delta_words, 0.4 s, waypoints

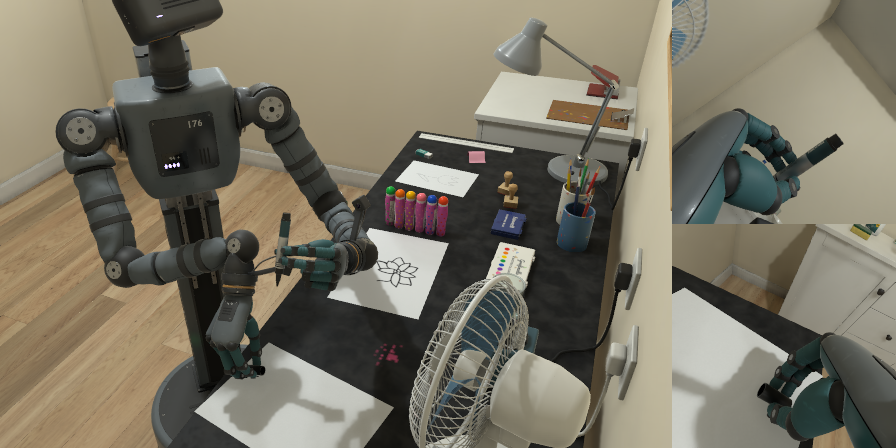R -174 819 765, 24 97 -10, -45 2 -89, 11, tips 15 31 124, 24 57 125, 6 58 126, -10 43 56, -22 42 51. L -96 579 788, -90 -31 -31, -41 35 84, 10, tips 15 -34 124, 23 -60 125, 6 -59 125, -10 -40 63, -21 -38 55. Camera 880, -1 55 83, 100 2 0

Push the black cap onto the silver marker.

R left 5 up 1 near 8 ccw 5 tipright 8 close 11t503525491i498489495m499488494r500500500l500500500 L right 0 close 10t502480492i499510496m500510495r500500501l501500500
